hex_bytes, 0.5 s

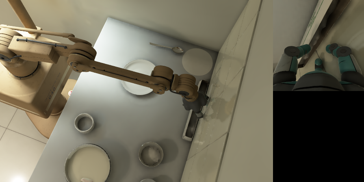R 291 1214 384, 41 90 -14, 85 -43 -31, 45, tips 0 -33 120, 28 16 120, -28 16 120. Camera 2203, 0 93 36, 100 -1 0

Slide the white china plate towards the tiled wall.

8038386B5800800800A9B80080F806800800800800800800
